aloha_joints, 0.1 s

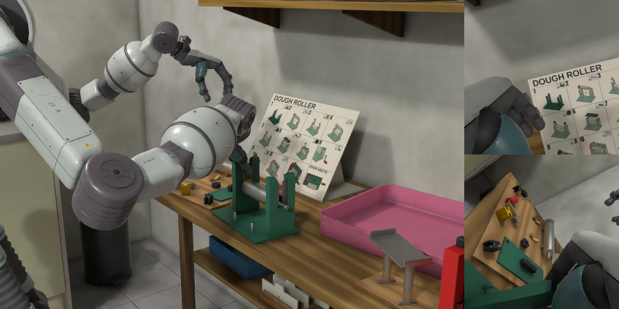R joints 41 46 -36 107 76 -56 -69, 662 -158 943, 48 10 -87, -5 100 8, 6, tips 21 40 153, 24 75 155, 9 56 78. L joints 44 33 -22 117 24 -89 59, 721 205 1098, 21 -27 -94, -93 -36 -10, 72, tips 21 -12 153, 29 -104 154, 6 -105 154. Torso joints 548. Camera 60 -1564 1433, 36 89 -28, 93 -38 -1
[0.775, 0.584, -0.388, 2.036, 0.422, -1.556, 1.026, 0.61, 0.021, -0.012, 0.153, 0.029, -0.104, 0.154, 0.006, -0.105, 0.154, 0.711, 0.799, -0.631, 1.863, 1.332, -0.986, -1.201, 0.05, 0.021, 0.040, 0.153, 0.024, 0.075, 0.155, 0.009, 0.056, 0.078, 0.548]

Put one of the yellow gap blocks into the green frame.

[0.774, 0.584, -0.388, 2.037, 0.422, -1.556, 1.026, 0.61, 0.021, -0.012, 0.153, 0.029, -0.103, 0.154, 0.006, -0.105, 0.154, 0.709, 0.803, -0.629, 1.868, 1.333, -0.986, -1.199, 0.06, 0.021, 0.039, 0.153, 0.024, 0.076, 0.155, 0.009, 0.056, 0.078, 0.548]
